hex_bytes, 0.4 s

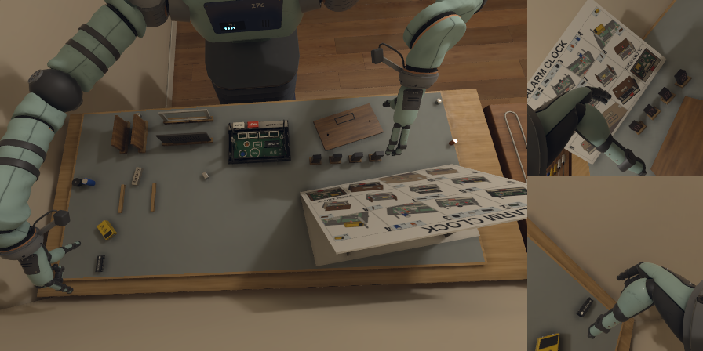R -459 575 -51, 0 100 0, 3 0 -100, 61, tips 13 -11 103, 13 89 104, 5 37 62. L 263 544 259, 0 100 0, 4 0 100, 81, tips 13 22 97, 18 -100 98, 4 -101 99. Base. Camera 682, -5 96 26, 100 5 0

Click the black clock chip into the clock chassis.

8107F593D8008008008C38048D980D80171B80C800800800800800800800800800015800800800800800800800800800800800800
